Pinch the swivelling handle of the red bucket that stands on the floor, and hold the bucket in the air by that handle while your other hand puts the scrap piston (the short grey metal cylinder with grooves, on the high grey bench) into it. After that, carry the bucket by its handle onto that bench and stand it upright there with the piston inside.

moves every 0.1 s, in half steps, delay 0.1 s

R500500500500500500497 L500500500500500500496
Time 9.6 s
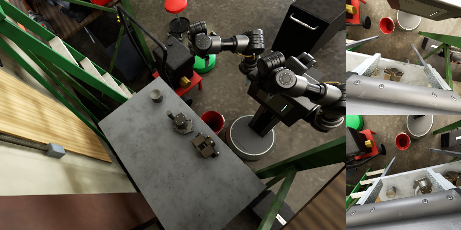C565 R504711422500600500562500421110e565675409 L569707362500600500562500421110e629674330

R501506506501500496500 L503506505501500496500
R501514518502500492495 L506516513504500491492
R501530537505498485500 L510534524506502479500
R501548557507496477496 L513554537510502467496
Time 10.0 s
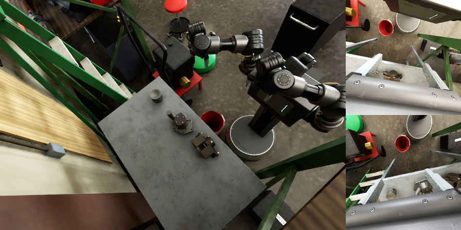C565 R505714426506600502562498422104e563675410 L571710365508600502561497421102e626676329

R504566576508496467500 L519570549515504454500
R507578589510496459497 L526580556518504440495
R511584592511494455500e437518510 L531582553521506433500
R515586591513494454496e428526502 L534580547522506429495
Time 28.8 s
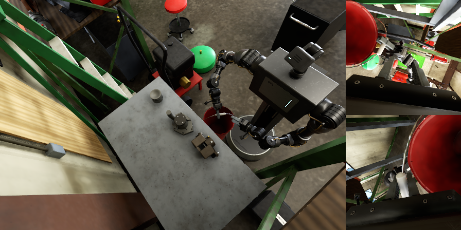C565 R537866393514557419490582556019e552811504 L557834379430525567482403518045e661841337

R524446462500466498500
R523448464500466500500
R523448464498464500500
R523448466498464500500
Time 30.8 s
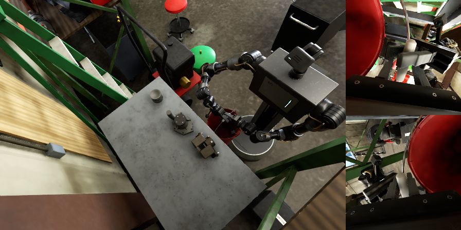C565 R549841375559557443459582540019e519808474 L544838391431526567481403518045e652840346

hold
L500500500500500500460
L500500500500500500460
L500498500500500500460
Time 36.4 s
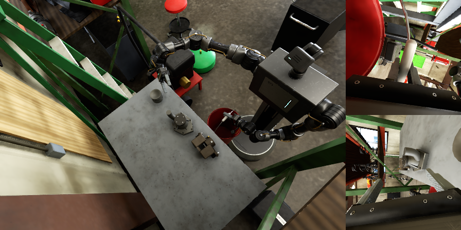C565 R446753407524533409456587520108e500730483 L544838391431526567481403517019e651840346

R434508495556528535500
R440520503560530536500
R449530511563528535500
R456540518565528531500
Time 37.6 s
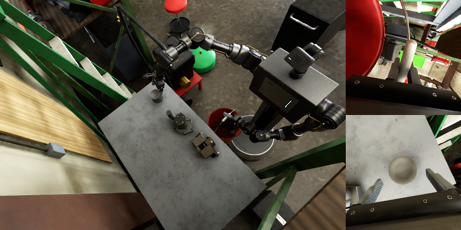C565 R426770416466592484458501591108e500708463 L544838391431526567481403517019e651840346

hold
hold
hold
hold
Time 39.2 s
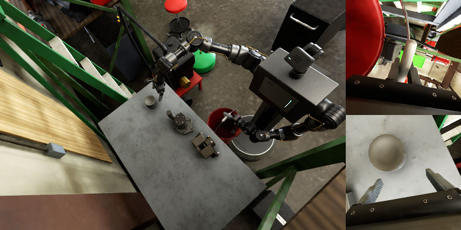C565 R424781414466593485459500591108e497713462 L544838391431526567481403518019e651840346

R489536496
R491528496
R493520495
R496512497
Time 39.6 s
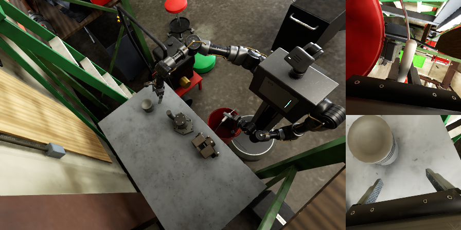C565 R421788413466593485459500591108e495718460 L544838391431526567481403517019e651840346

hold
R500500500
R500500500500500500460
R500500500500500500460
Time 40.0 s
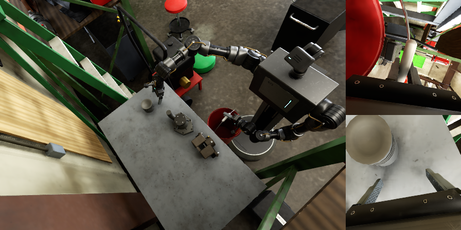C565 R421789413466593485459500591108e494719459 L544838391431526567481403518019e651840346

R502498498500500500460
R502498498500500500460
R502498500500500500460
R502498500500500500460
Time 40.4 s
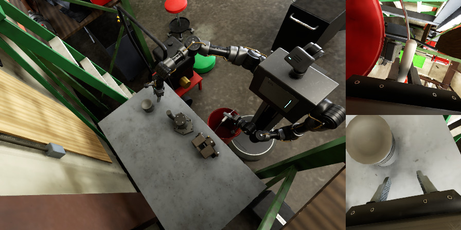C565 R421789413466593485459500591058e494719459 L544838391431526567481403517019e651840346

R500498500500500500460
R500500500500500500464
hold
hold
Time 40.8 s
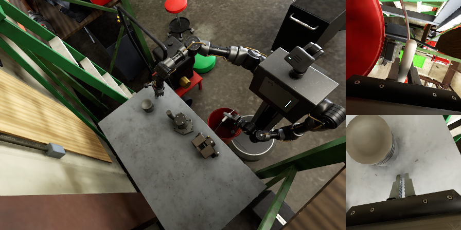C565 R421789413466593485459500591000e494719459 L544838391431526567481403518019e651840346

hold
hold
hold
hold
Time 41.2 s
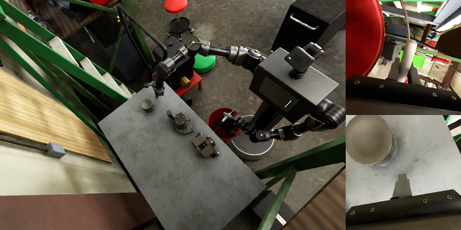C565 R421789413466593485459500591000e494719459 L544838391431526567481403518019e651840346

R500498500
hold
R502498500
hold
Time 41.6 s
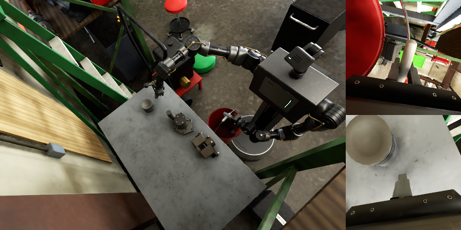C565 R420789413466593485459500591000e494719459 L544838391431526567481403518019e651840346

hold
R500492500500500500533
R500482498500502502540
R501468494499504504540
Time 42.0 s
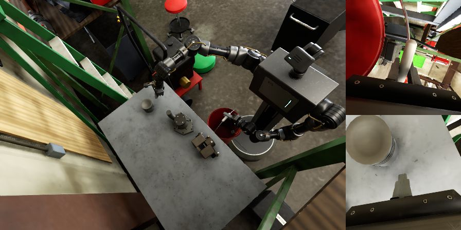C565 R420788413466593485459500591000e494719459 L544838391431526567481403518019e651840346

R502456492499504504540
R497448483497504504540
R492446476497506506540
R486454467497508506540
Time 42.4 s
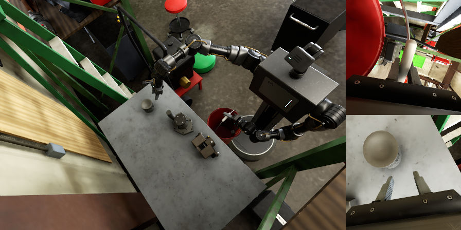C565 R420779411462591484462500592057e495715458 L544838391431526567481403518019e651840346

R479462459497508506540
R474474454499508506532
R474482456499506506500
R481488464499504506500
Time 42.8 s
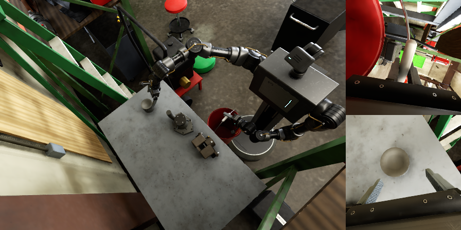C565 R415772402458590485467500594110e495712448 L544838391431526567481403518019e651840346

R488490477499504504500
R494494491
R498498498500500502500
hold
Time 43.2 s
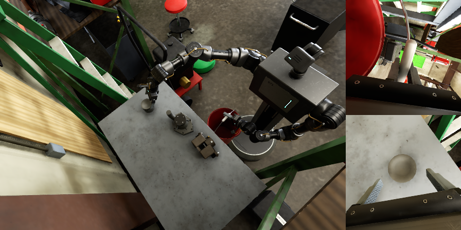C565 R412770398456589486469500595110e495712440 L544838391431526567481403517019e651840346

hold
R498506500
R494512497
R491522494
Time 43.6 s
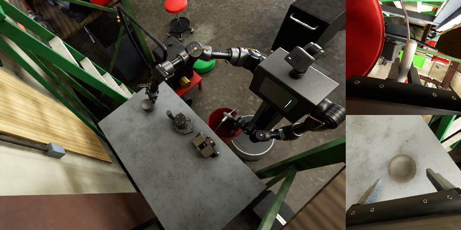C565 R412771398455588486469500595110e495713441 L544838391431526567481403518019e651840346

R489530492
R485540493
R481542492
R481540492
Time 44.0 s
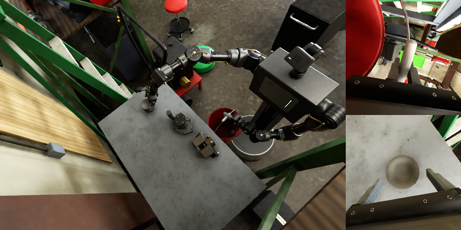C565 R409778396455588486469500595110e494717438 L544838391431526567481403518019e651840346

R483538493
R485534493
R487528493
R491518496
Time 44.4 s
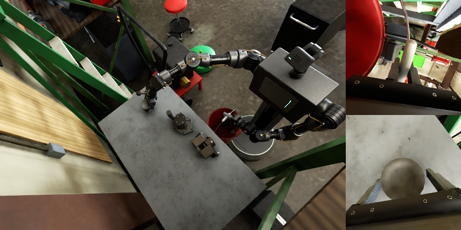C565 R405786395455588486469500595110e492723433 L544838391431526567481403518019e651840346

R494512499
hold
hold
R500498500498502500500
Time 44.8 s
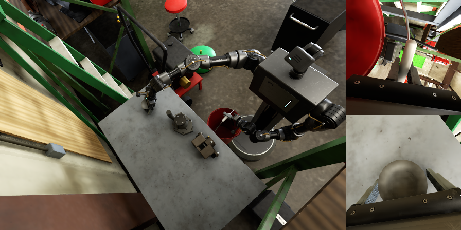C565 R404789395455588486469500595110e492725430 L544838391431526567481403518019e651840346

R500498500498502500460
R502498498500500500460
R502498498500500500460
R502498500500500500460
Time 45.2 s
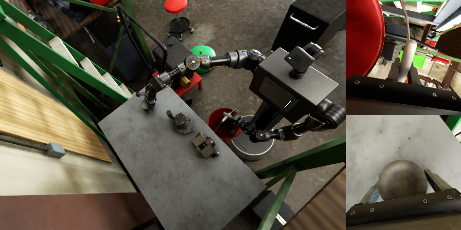C565 R404788395456588485469501595087e492725430 L544838391431526567481403517019e651840346

R500500500500500500460
R500500500500500500490
R500500500500500500490
R500500500500500500490
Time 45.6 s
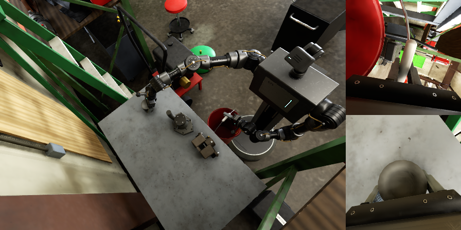C565 R404788395456588485469500595083e492726430 L544838391431526567481403518019e651840346

hold
hold
hold
hold
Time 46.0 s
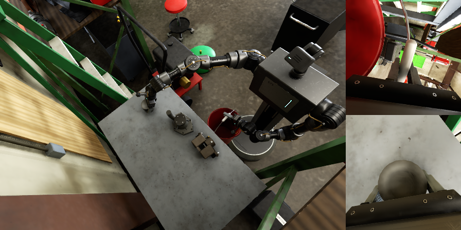C565 R404788395455588485469500595083e492726430 L544838391431526567481403518019e651840346

hold
hold
hold
hold
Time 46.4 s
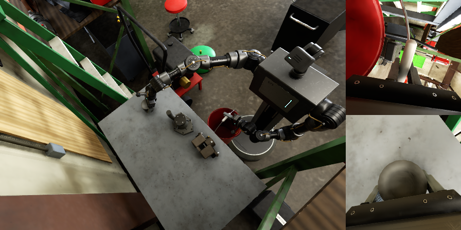C565 R404788395455588485469500595083e492726430 L544838391431526567481403518019e651840346

R502494500
R506484503
R515470505498498500500
R527458507494496499500
